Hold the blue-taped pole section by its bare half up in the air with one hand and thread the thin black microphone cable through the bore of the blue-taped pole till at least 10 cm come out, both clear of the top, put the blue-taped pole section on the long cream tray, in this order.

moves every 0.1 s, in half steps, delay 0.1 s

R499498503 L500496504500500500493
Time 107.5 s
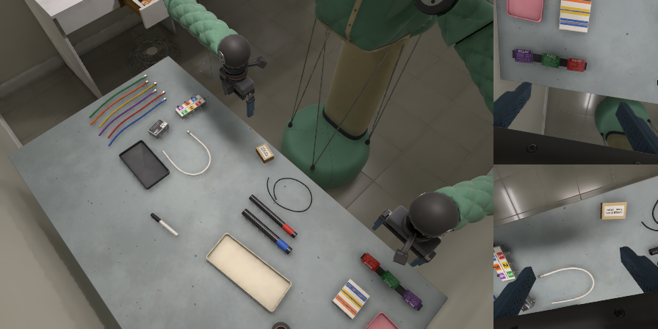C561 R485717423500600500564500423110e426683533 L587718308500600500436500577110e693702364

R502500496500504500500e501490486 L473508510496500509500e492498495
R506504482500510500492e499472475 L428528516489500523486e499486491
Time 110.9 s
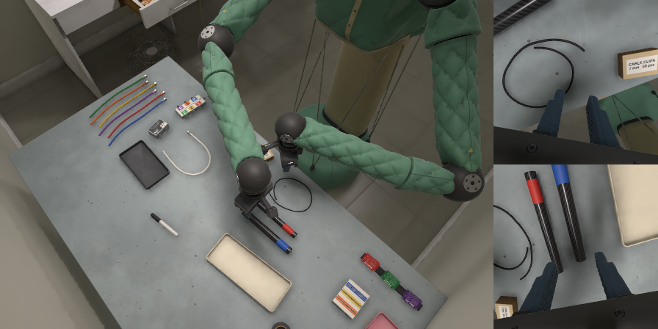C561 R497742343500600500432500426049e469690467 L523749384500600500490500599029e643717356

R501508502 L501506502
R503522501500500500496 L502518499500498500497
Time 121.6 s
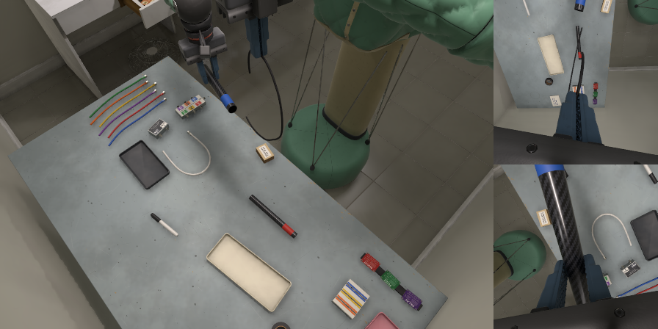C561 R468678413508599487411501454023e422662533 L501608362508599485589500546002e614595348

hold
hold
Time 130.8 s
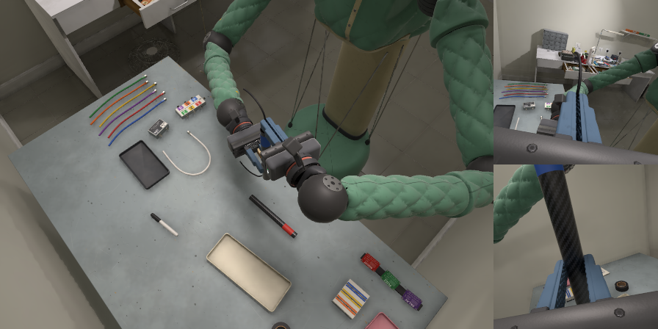C561 R507694351546492412411500453023e461736519 L504651357455514588589500546002e643686342

R489496528521498511500 L499496503508500505500
R484496538528498515500 L501498502510500505500e483536511
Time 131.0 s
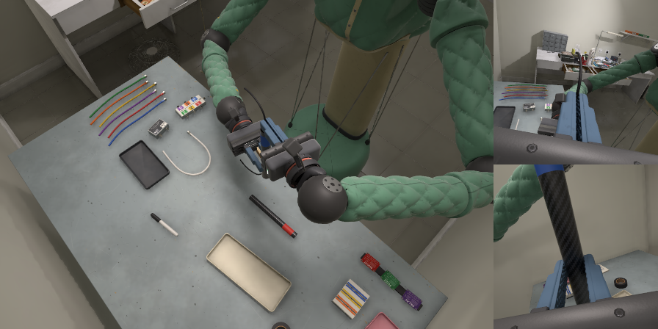C561 R506694352547497412412500453023e456731521 L504651356455512588589500546002e643688342

R479496546535500518500 L504498502511500507500e481546514
R478496549538500519500 L503500501513500506500e479546515
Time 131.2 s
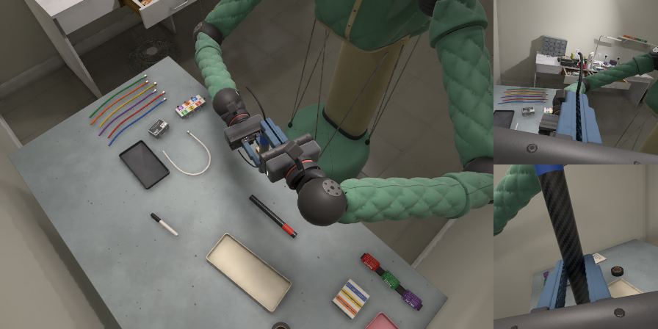C561 R504694357547511412412500453023e449723524 L504651356454507589589500546002e642692344

R478494549538500519500 L503500498513500506500e479546515
R478490549538500519500 L503502498513500506500e477548516
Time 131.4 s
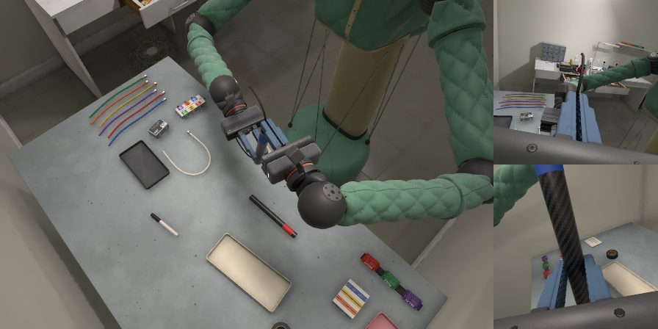C561 R501693362545527415411500454023e443715525 L504651356454501589589500546002e641696345

R477488547539500521500 L503504501514500508500e477550519
R481486545539498521500 L503506501512500509500e475548520
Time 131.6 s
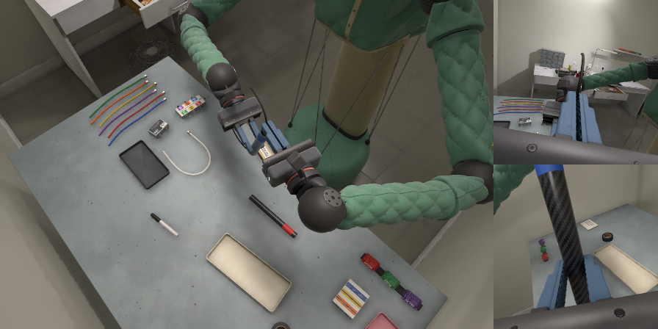C561 R499693367542542420411501454023e437706526 L505652355454496589589499546002e640701347

R480482543539498521500 L503508501511500507500e473548521
R481480542538500519500 L503510498513500506500e474550523
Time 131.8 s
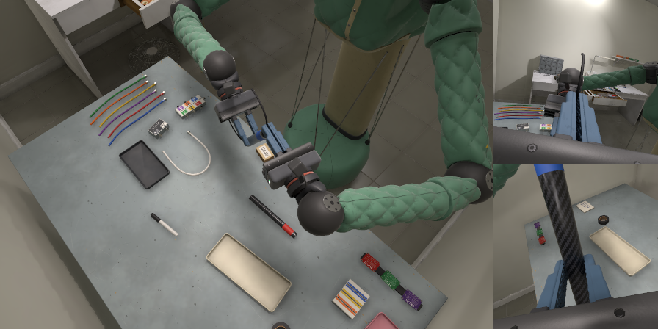C561 R496692372539556427411500453023e433696525 L505653355454490588589500546002e639706350

R482478539538500519500 L503510498513500506500e473550524
R484478538540500520500 L503512498513500506510e474550526
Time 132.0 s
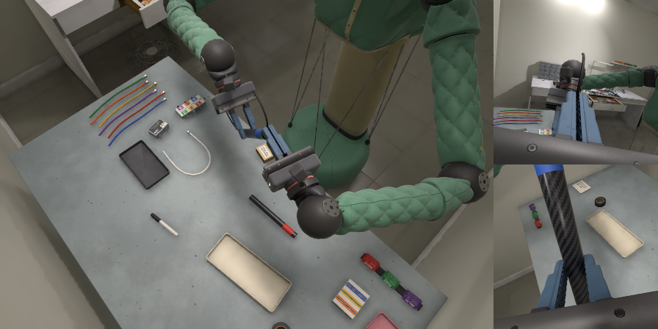C561 R494690376534569436411500454023e430687523 L505654354454484588589500546002e638712352

R484474536540500520500 L504514500511500507506e473546524
R487474532538500519500 L504516500509500506522e473542524
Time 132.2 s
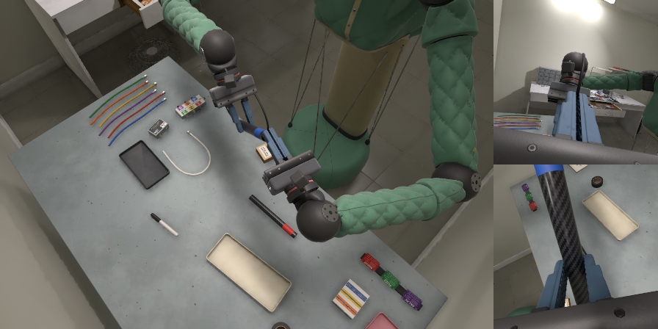C561 R492688380528580447411501454023e429678519 L505656353455479587589499546002e637717355

R489472528538500519500 L503516501e471536522
R489474523538500519500 L503516501503500501529e474526516
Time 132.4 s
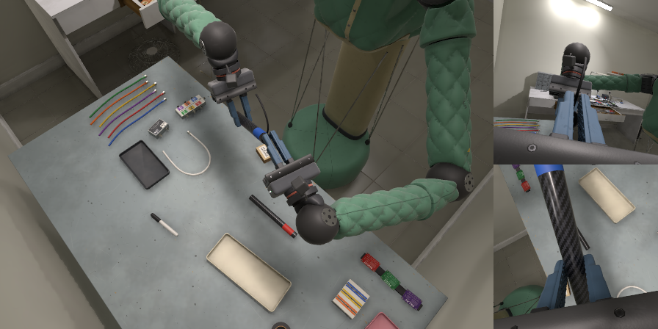C561 R490685383522589459411501454023e429669515 L506658353455476586589500546008e636721357

R492472521539500521500 L502520499500500500500e474524516
R493474519539500521500 L502522499500500500508e474526516
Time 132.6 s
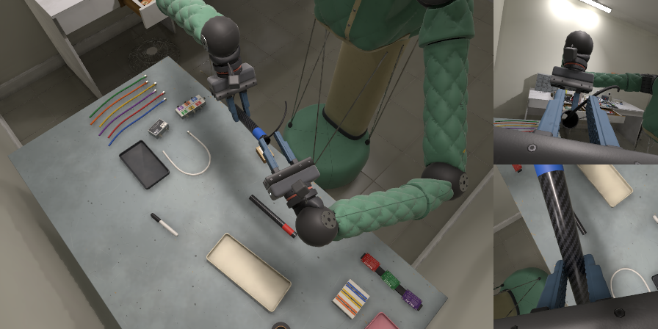C561 R489682385515595472411501454023e430660510 L506661353455475586589500546036e635723359

R494486513538498519500 L503516498e473522514
R495506510535498518500e525436445 L505508497e471520513
